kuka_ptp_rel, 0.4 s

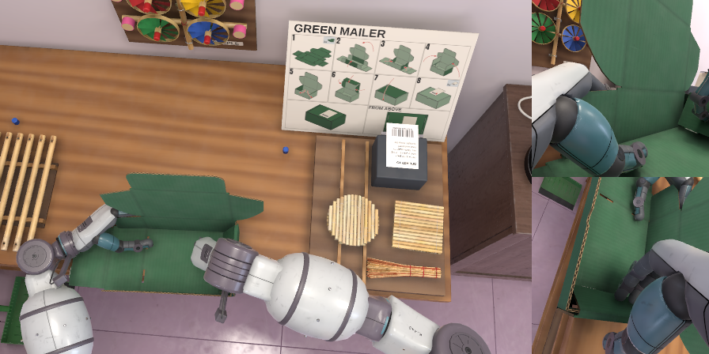R joints 84 21 -70 101 49 -86 1, 672 74 887, 9 -40 -91, 41 85 -33, 52, tips 22 24 154, 29 92 155, 6 100 154. L joints 45 17 17 72 90 -82 -37, 753 286 838, 0 -85 -53, -82 30 -49, 39, tips 39 -33 151, 30 -91 154, 6 -93 154. Torso joints 468. Base. Camera 462 -13 2100, 32 1 -95, 2 -100 0

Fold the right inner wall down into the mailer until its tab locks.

R: PTP_REL {A1 -2.37, A2 4.71, A3 1.02, A4 1.31, A5 1.92, A6 13.37, A7 -14.87}
R: GRIP(44.4)
R: SET_thumb({thumb_x 0.1, thumb_y 3.1, thumb_z -1.0})
R: SET_index({index_x 0.0, index_y -3.4, index_z -1.0})
R: SET_middle({middle_x 0.0, middle_y -7.8, middle_z -1.0})
L: PTP_REL {A1 0.00, A2 0.00, A3 0.01, A4 -0.06, A5 0.02, A6 0.00, A7 -0.07}
L: GRIP(53.2)
